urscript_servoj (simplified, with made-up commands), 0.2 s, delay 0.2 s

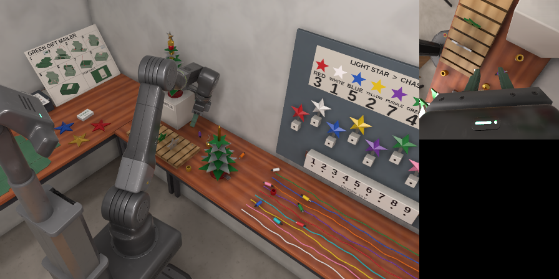R joints -13 51 60 16 80 75, 621 123 107, -24 22 -95, 91 40 -13, 40. Torso joints 427. Base. Camera -365 -581 1112, 62 39 -68, 53 -85 0
servoj([-0.2213, 0.8929, 1.0558, 0.2763, 1.3890, 1.3162])
rq_move(161)
set_torso([0.427])
set_base([0.000, 0.000, 0.0000])

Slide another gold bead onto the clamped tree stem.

servoj([-0.1237, 0.9773, 1.0525, 0.7763, 1.1197, 1.3671])
